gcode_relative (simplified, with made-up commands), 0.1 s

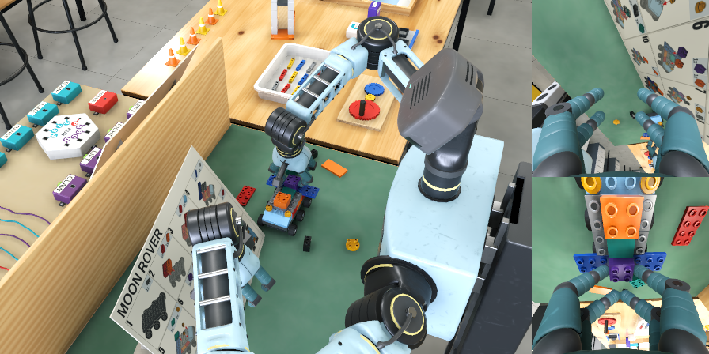R 388 -216 988, 3 -34 -94, 100 -1 3, 30, tips 18 -22 131, 19 24 131, -19 7 127, -19 -8 127. L 331 184 1095, -8 -25 -97, 95 -32 1, 43, tips 19 30 131, 19 -29 131, -19 -30 131, -19 30 131. Base. Camera 39 718 1973, 29 -64 -71, -92 -39 -3

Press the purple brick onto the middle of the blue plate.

T1 G91 G1 X-2.0 Y-0.3 Z11.6 A0.0 B0.1 C-0.5 S49.4
T1 M100 (thumb) 0.0 -11.1 0.1
T1 M100 (index) 0.0 10.1 0.1
T1 M100 (middle) 0.0 17.9 3.1
T1 M100 (ring) 0.0 -16.1 3.2
T2 G91 G1 X0.0 Y0.0 Z0.0 A0.0 B0.0 C0.0 S43.5
